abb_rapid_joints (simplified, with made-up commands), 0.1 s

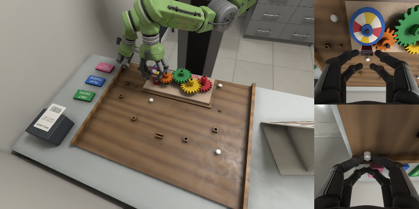R joints 2 -53 65 91 19 -126 37, 324 -313 45, 0 -42 -91, 100 0 0, 13, tips 18 -12 146, 18 17 146, -18 5 147, -18 -6 147. L joints -45 -7 58 65 118 140 78, 427 -100 108, 18 1 -98, 0 100 1, 36, tips 19 27 147, 18 -26 147, -18 -17 144, -18 16 144. Torso joints 712. Base. Camera 838 122 596, -48 -26 -84, -35 93 -9
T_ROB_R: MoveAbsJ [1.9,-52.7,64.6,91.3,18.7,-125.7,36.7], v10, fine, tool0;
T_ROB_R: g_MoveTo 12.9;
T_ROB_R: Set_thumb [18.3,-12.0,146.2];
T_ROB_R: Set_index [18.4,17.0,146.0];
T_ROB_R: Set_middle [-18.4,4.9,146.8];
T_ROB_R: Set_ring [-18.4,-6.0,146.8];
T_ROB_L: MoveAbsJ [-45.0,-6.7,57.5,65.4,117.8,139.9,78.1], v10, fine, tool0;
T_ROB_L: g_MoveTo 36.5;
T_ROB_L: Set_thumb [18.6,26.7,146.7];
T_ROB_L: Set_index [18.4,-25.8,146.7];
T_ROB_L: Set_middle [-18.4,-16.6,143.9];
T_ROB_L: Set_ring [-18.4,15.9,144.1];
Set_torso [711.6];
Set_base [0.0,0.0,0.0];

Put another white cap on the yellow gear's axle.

T_ROB_R: MoveAbsJ [-0.5,-56.2,69.5,94.6,22.1,-131.4,36.4], v200, fine, tool0;
T_ROB_R: g_MoveTo 0.0;
T_ROB_R: Set_thumb [18.3,-3.2,142.9];
T_ROB_R: Set_index [18.4,4.9,141.6];
T_ROB_R: Set_middle [-18.4,-9.8,139.9];
T_ROB_R: Set_ring [-18.4,8.2,140.0];
T_ROB_L: MoveAbsJ [-43.0,-7.7,63.6,63.2,114.0,145.0,71.9], v300, fine, tool0;
T_ROB_L: g_MoveTo 40.0;
T_ROB_L: Set_thumb [18.6,27.8,146.7];
T_ROB_L: Set_index [18.4,-28.9,146.7];
T_ROB_L: Set_middle [-18.4,-26.0,145.7];
T_ROB_L: Set_ring [-18.4,26.3,145.8];
Set_base [-0.1,0.1,0.0];
